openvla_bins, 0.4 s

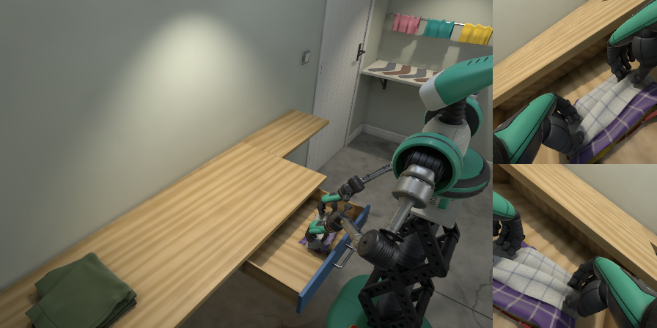R 381 246 1698, -4 90 44, -89 -23 38, 20, tips 15 29 124, 21 64 125, 4 64 125, -13 66 122, -27 68 109. L 320 329 1577, 10 78 62, 80 31 -51, 21, tips 15 -29 124, 21 -65 125, 4 -65 125, -12 -65 122, -28 -67 109. Base. Camera 1924, 1 -83 -56

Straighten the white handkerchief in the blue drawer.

128 129 129 128 128 128 54 128 128 128 128 128 128 128 128 128 128 128 128 128 128 128 128 129 129 128 128 128 57 128 128 128 128 128 128 128 128 128 128 128 128 128 128 128 128 128 128
